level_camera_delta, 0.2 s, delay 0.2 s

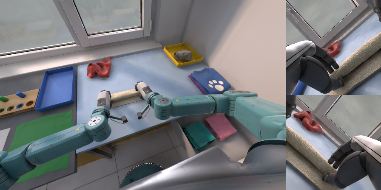R -22 466 349, -24 87 43, -34 -49 80, 23, tips 15 28 124, 21 66 125, 4 66 125. L -179 466 298, -10 87 49, 25 50 -83, 23, tips 15 -28 124, 21 -66 125, 4 -66 125. Base. Head -20 54. Camera 1204, 0 81 58, 100 0 0

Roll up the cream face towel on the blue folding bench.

R502500494475500489502t500499500i500501500m500501500 L502500494474500492502t500501500i500500500m500499500
